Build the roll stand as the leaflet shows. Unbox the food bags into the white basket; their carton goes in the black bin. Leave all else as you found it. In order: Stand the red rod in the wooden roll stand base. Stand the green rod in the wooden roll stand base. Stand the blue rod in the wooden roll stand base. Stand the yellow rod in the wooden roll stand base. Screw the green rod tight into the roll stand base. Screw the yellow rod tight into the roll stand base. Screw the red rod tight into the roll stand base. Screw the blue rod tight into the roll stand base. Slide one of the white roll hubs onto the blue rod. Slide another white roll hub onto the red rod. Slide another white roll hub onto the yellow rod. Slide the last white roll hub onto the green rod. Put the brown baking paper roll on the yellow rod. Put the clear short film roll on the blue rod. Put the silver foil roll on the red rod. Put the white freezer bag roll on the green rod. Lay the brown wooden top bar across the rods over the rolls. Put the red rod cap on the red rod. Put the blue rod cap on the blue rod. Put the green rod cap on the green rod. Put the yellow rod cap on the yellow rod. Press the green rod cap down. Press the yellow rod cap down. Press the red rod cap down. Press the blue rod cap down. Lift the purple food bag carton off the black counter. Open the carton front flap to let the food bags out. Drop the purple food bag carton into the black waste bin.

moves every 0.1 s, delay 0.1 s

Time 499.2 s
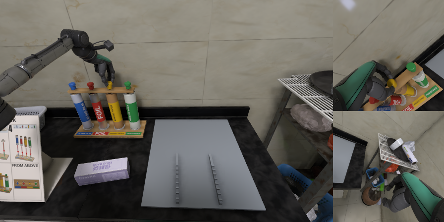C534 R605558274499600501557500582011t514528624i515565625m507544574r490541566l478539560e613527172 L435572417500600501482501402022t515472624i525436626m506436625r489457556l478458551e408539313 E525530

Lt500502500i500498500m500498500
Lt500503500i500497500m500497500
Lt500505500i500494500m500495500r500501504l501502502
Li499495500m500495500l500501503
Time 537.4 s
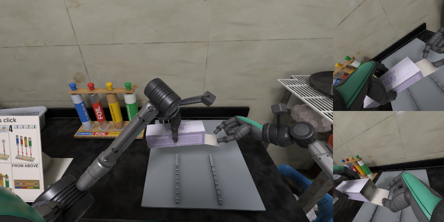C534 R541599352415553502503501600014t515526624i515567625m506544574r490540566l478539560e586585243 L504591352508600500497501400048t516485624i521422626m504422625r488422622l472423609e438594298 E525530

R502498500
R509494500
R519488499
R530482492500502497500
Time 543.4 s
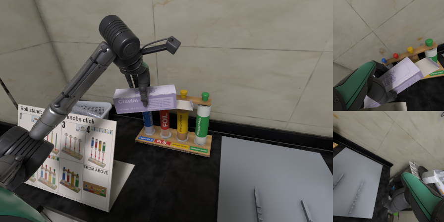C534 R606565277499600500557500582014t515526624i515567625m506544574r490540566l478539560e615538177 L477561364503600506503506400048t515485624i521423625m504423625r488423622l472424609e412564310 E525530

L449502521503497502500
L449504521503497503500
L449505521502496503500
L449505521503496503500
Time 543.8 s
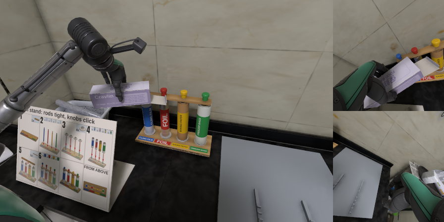C534 R606565278499600500557500582014t515526624i515567625m506544574r490540566l478539560e615538177 L453563375499600509509509401048t515485624i521423625m504423625r488423622l472424609e396557300 E525530

L450506521503496502500e475484476
L450506521503497503500e481489479
L450508521502497503500e489499485
L450508521503496503500
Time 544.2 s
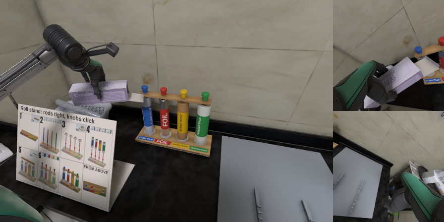C534 R606565277499600500557500582014t515526624i515567625m506544574r490540566l478539560e615538177 L432565384495599513513513402048t515485624i521423625m504423625r488423622l472424609e388552292 E525530

L450511521503496503500
L450512521502496503500
L451513521502497503500
L451513521503497503500
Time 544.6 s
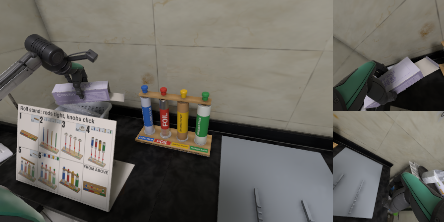C534 R606565277499600500557500582014t515526624i515567625m506544574r490540566l478539560e615538177 L414570392491598515517517403048t515485624i521423625m504423625r488423622l472424609e388558289 E525530

L451513521503496503500
L451513520502496503500
L452513521502496503500e499493501
L452513521503497503500
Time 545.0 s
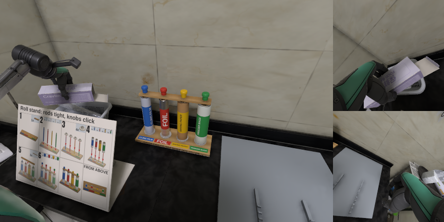C534 R606565277499600500557500582014t515526624i515567625m506544574r490540566l478539560e615538177 L391576402486597518521521404048t515485624i521423625m504423625r488423622l472424609e388558289 E525530

L451513521503497503500
L451513521502496503500
L452513521502496503500
L457514520503497503500
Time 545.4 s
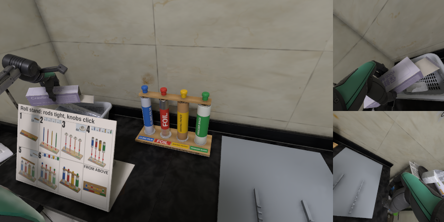C534 R606565277499600500557500582014t515526624i515567625m506544574r490540566l478539560e615538177 L371582411482596520525524406048t515485624i521423625m504423625r488423622l472424609e391555294 E525530

L473520514502498502500
L489523507501499502500
L499516502
L501506500
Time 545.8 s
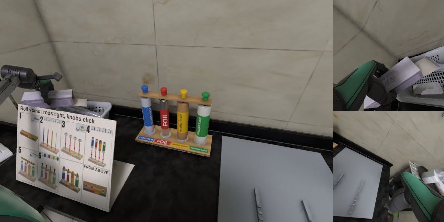C534 R606565277499600500557500582014t515526624i515567625m506544574r490540566l478539560e615538176 L366589413480596521525525407048t515485624i521423625m504423625r488423622l472424609e394558298 E525530

hold
hold
hold
hold
L504499501498500507500
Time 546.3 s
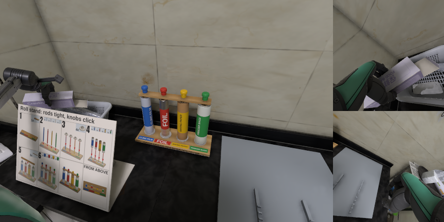C534 R606565277499600500557500582014t515526624i515567625m506544574r490540566l478539560e615538177 L366589414479596521525526407048t515485624i521423625m504423625r488423622l472424609e394558298 E525530

L508499502495500515500
L511500503494500519500
L510501504494500519500
L510501504494500519500
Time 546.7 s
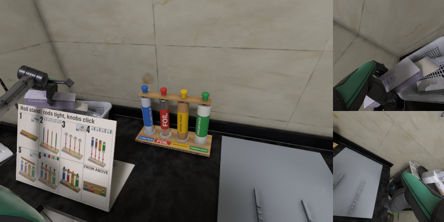C534 R606565277499600500557500582014t515526624i515567625m506544574r490540566l478539560e615538177 L368589414458589514519525405048t515485624i521423625m504423625r488423622l472424609e397559300 E525530

L510501504493500519500
L512499504493500519500
L513497504494500519500
L515496504494500519500
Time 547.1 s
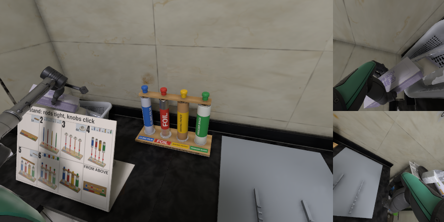C534 R606565277499600500557500582014t515526624i515567625m506544574r490540566l478539560e615538177 L372589416435576507513520403048t515485624i521423625m504423625r488423622l472424609e402561304 E525530

L515496504494500519500
L514496505494500518500
L513496505494500518500
L513497504493500519500
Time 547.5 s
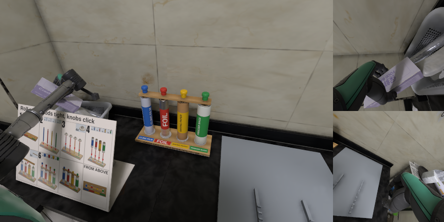C534 R606565277499600500557500582014t515526624i515567625m506544574r490540566l478539560e615538177 L378586418417556502508516402048t515485624i521423625m504423625r488423622l472424609e409563309 E525530

L513498504494500518500
L509498503496500511500
hold
L500499499500500501500
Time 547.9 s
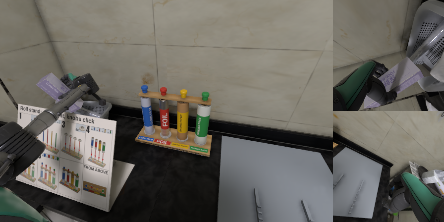C534 R606565277499600500557500582014t515526624i515567625m506544574r490540566l478539560e615538177 L381585419409541499506511401048t515485624i521423625m504423625r488423622l472424609e414564311 E525530

L499500499
hold
hold
Lt499476495i500513498r500504499l499501500
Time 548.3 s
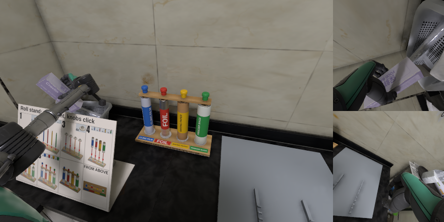C534 R606565277499600500557500582014t515526624i515567625m506544574r490540566l478539560e615538177 L381585418409541499506511401048t515485624i521423625m504423625r488423622l472424609e414564311 E525530

L497500499500500499500
L487499495
L478497492500500498500
L473496491501500497500m500506499l501502500
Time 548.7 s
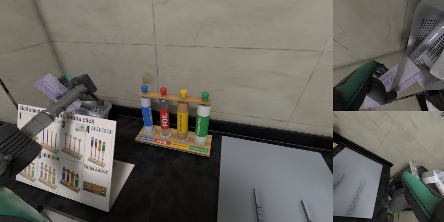C534 R606565277499600500557500582014t515526624i515567625m506544574r490540566l478539560e615538177 L375584417410543499506511401048t515485624i521423625m504423625r488423622l472424609e410563309 E525530

L473496491501500497500
L473494491501500497500
L473491490501500496500
L473485491501500495500
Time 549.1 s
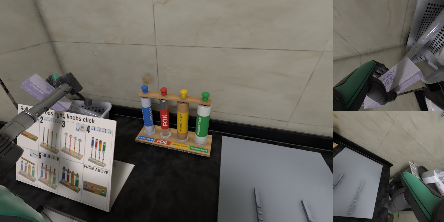C534 R606565277499600500557500582014t515526624i515567625m506544574r490540566l478539560e615538177 L365583413411546500507512401048t515485624i521423625m504423625r488423622l472424609e403561305 E525530

L475478492502500493500
L479471493504500489500
L485467494505500486500
L491465496505500485500
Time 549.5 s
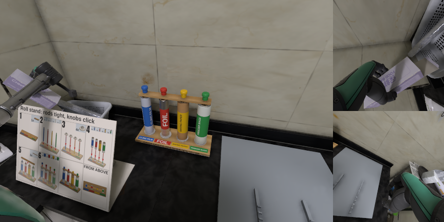C534 R606565277499600500557500582014t515526624i515567625m506544574r490540566l478539560e615538177 L357572411419559502509515402048t515485624i521423625m504423625r488423622l472424609e397555302 E525530

L496469498505500486500
L499482500503500491500
hold
hold
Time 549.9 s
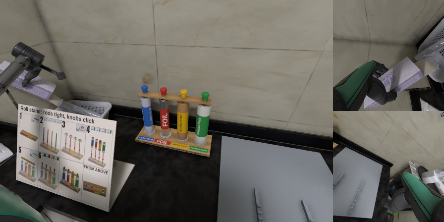C534 R606565277499600500557500582014t515526624i515567625m506544574r490540566l478539560e615538177 L356564411428569505511518402048t515485624i521423625m504423625r488423622l472424609e397552302 E525530

hold
hold
L515491490499503497500e487491488
L532483480497506493500
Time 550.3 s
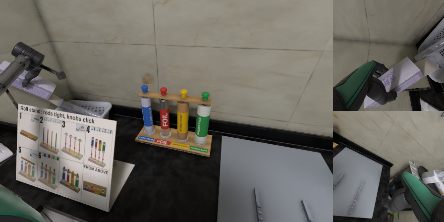C534 R606565277499600500557500582014t515526624i515567625m506544574r490540566l478539560e615538176 L358564410429570505510518402048t515485624i521423625m504423625r488423622l472424609e395551300 E525530

L542477473496507491500
L545477471495508490500
L546477471494508490500
L547478472494508490500
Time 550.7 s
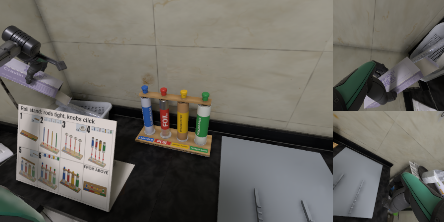C534 R606565277499600500557500582014t515526624i515567625m506544574r490540566l478539560e615538177 L378554397440579508499510400048t515485624i521423625m504423625r488423622l472424609e386540291 E525530

L547478472494508490500
L546477472494508490500
L546477472494508490500e498494495
L546478472493508490500e501507503
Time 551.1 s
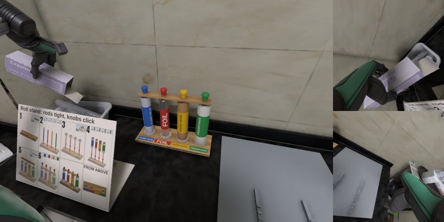C534 R606565277499600500557500582014t515526624i515567625m506544574r490540566l478539560e615538177 L395546387450586508490503401048t515485624i521423625m504423625r488423622l472424609e383530286 E525530

L546481472493509491500e503516510
L547486472492509491500t498476495e508526518
L548491472492509491500e511527521
L549496471491509491500e512522520
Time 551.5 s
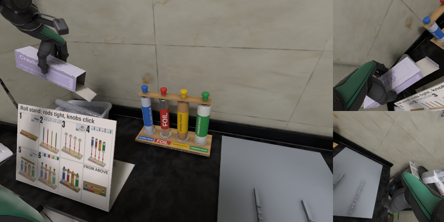C534 R606565277499600500557500582014t515526624i515567625m506544574r490540566l478539560e615538177 L417540374463593504476494403048t515485624i521423625m504423625r488423622l472424609e386538291 E525530

L549502471491508492500e511517516
L549505471491508492500e510511514
L549508472491509492500e507506509
L549511472491509492500e506503508
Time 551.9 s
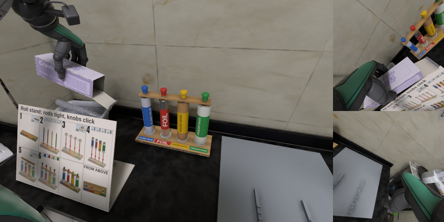C534 R606566278499600500557500582014t515526624i515567625m506544574r490540566l478539560e615538177 L437543362472596496463486408048t515485624i521423625m504423625r488423622l472424609e390543296 E525530

L548512472491508492500e507504509
L548515472491508493500e508505510
L548515473490508493500e512506513
L548515474490508493500e511504512
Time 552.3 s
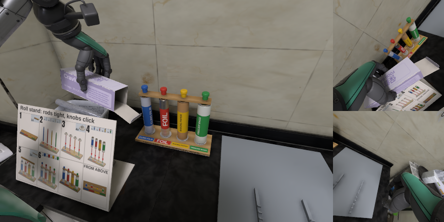C534 R606565277499600500557500582014t515526624i515567625m506544574r490540566l478539560e615538177 L456549349480597486451478415048t515485624i521423625m504423625r488423622l472424609e393544300 E525530

L546515475491508494500e514507514
L541514477492508495500e513507513
L526508485494505496500e510504509
L510503494e502501502
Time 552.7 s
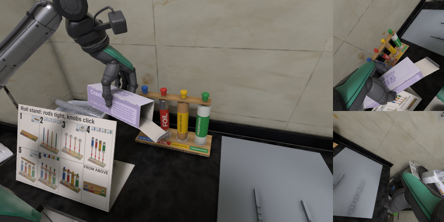C534 R606565277499600500557500582014t515526624i515567625m506544574r490540566l478539560e615538177 L470553341484596478443473423048t515485624i521423625m504423625r488423622l472424609e398546305 E525530

hold
L499500500
hold
hold
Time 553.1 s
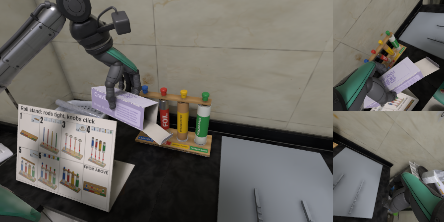C534 R606565277499600500557500582014t515526624i515567625m506544574r490540566l478539560e615538177 L470554341485596478443473422048t515485624i521423625m504423625r488423622l472424609e398546305 E525530

L501500501
hold
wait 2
B500500499
B500498495
